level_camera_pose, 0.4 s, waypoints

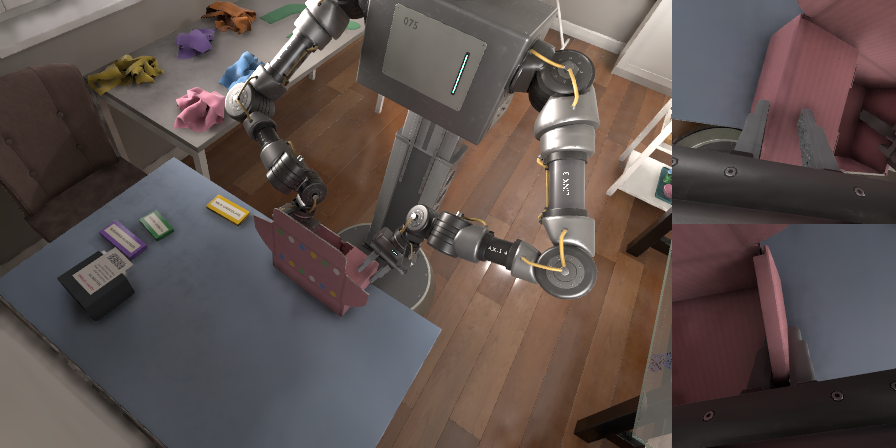R -31 995 657, -23 92 -32, -83 -1 56, 10. L 178 927 554, -54 82 -19, -77 -39 50, 30. Base. Camera 1016, 8 79 60, 99 -10 0
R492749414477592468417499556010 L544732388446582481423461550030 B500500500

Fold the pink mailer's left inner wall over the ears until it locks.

R493749414478591465416500553000 L541737386459587474418477552027
